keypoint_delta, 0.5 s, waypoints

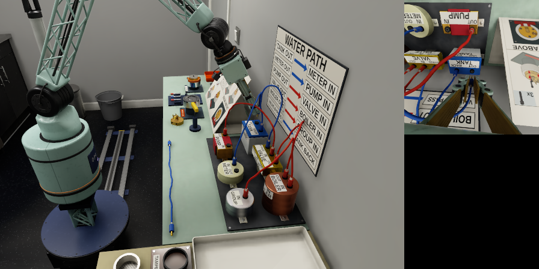R 213 526 1000, 50 87 1, -1 0 100, 13. Camera 701, 0 55 84, 100 0 0

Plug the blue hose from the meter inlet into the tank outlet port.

R499505500500499513500500486
